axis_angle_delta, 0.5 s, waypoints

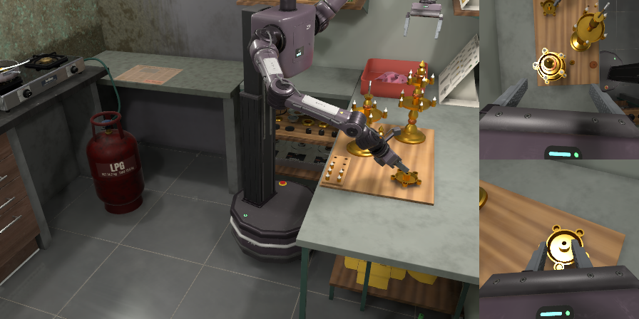R 700 -209 858, 49 57 -67, 75 -66 -1, 42. L 571 205 1235, 6 -35 -93, -99 -17 0, 110. Base. Camera 1108 -1688 1763, -54 67 -51, 79 61 -4

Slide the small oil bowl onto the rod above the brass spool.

right position: 1.0 -0.1 -0.9; rotation: -0.39 -0.28 -0.88 0.6
left position: -0.1 0.0 0.0
